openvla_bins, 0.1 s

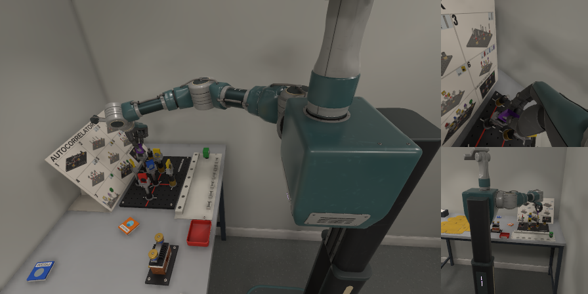R -363 -11 982, 5 82 57, 9 -57 82, 4, tips 15 36 124, 24 55 126, 6 55 125, -11 42 56, -22 42 51. Base. Camera 698, -5 -82 -57

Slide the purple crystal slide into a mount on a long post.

128 128 128 130 127 129 0 128 128 128 128 128 128 128 128 128 128 128 128 128 128 128 128 128 128
